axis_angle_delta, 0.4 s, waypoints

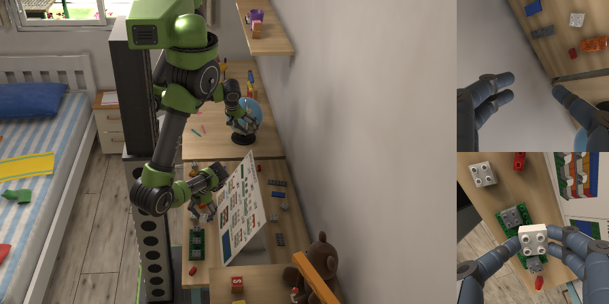R 102 -126 111, 7 -5 -100, 95 -30 8, 25, tips 0 -20 144, 12 22 146, -12 22 146. L 333 236 277, 61 -10 -79, -61 57 -55, 44, tips 0 31 146, 12 -29 146, -12 -30 146. Base. Camera 73 -1266 1305, 9 79 -61, 100 -9 2

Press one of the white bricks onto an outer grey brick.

right position: -3.1 1.3 -5.2; rotation: 0.14 0.12 0.98 15.6; gripper: 1.0; thumb: 0.0 2.3 -1.0; index: 0.0 -2.3 -0.9; middle: 0.0 -2.3 -0.9
left position: 0.1 0.0 0.0; gripper: 4.4; thumb: 0.0 0.0 0.0; index: 0.0 0.0 0.0; middle: 0.0 0.1 0.0
